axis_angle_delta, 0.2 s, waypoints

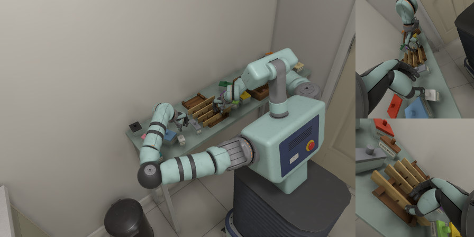R 461 -23 61, 0 0 -100, 100 0 0, 22, tips 13 22 104, 20 56 105, 5 56 105. L 426 236 142, 0 -1 -100, -36 93 0, 26, tips 12 -20 105, 20 -59 105, 5 -58 106. Base. Camera -304 648 978, 65 -35 -68, -57 -81 -13

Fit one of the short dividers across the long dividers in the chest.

right position: 0.0 0.0 -1.1; gripper: 1.5; thumb: 0.0 0.3 0.0; index: 0.0 -0.4 0.0; middle: 0.0 -0.4 0.0
left position: 0.0 0.0 0.0; rotation: 0.95 0.30 0.08 0.1; gripper: 2.5; thumb: 0.0 0.0 0.0; index: 0.0 -0.1 0.0; middle: 0.0 0.0 0.0
base: 0.0 0.0 0.0
